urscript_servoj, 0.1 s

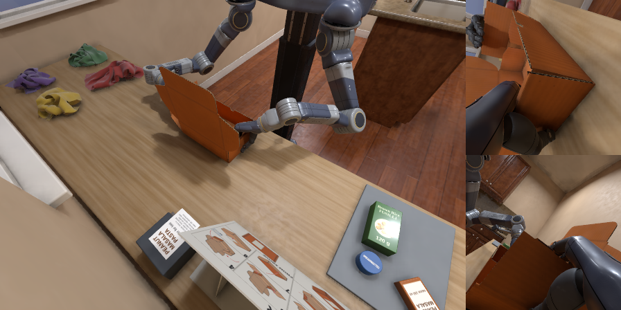R joints 54 44 -50 70 124 -94 -81, 476 -172 103, 5 81 -59, 3 58 81, 94, tips 15 -8 124, 21 101 126, 4 102 125, -12 102 122, -28 100 105. L joints 52 45 -71 101 68 -67 -70, 505 101 19, 51 -6 -86, 4 100 -5, 3, tips 15 -31 124, 21 -49 123, 3 -50 125, -12 -51 121, -27 -51 109. Torso joints 532. Base. Camera 922 412 638, -47 -39 -79, -61 79 -2
servoj([0.9405, 0.7614, -0.8662, 1.2155, 2.1639, -1.6344, -1.4061]) # right
rq_move(4) # right
set_thumb([0.015, -0.008, 0.124]) # right
set_index([0.021, 0.101, 0.126]) # right
set_middle([0.004, 0.102, 0.125]) # right
set_ring([-0.012, 0.102, 0.122]) # right
set_little([-0.028, 0.100, 0.105]) # right
servoj([0.9161, 0.7923, -1.2421, 1.7660, 1.1933, -1.1675, -1.2190]) # left
rq_move(247) # left
set_thumb([0.015, -0.031, 0.124]) # left
set_index([0.021, -0.049, 0.123]) # left
set_middle([0.003, -0.050, 0.125]) # left
set_ring([-0.012, -0.051, 0.121]) # left
set_little([-0.027, -0.051, 0.109]) # left
set_torso([0.532])
set_base([0.000, 0.000, 0.0000])

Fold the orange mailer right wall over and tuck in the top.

servoj([0.9017, 0.7378, -0.8417, 1.2622, 2.1961, -1.5820, -1.3693]) # right
rq_move(7) # right
set_thumb([0.015, -0.007, 0.124]) # right
set_index([0.021, 0.101, 0.125]) # right
set_little([-0.028, 0.101, 0.105]) # right
servoj([0.9187, 0.7801, -1.2480, 1.7494, 1.1910, -1.1595, -1.2309]) # left
rq_move(254) # left
set_thumb([0.021, -0.074, 0.102]) # left
set_index([0.019, -0.034, 0.115]) # left
set_middle([0.005, -0.037, 0.118]) # left
set_ring([-0.012, -0.047, 0.119]) # left
set_little([-0.026, -0.048, 0.108]) # left
set_base([0.000, 0.000, -0.0001])
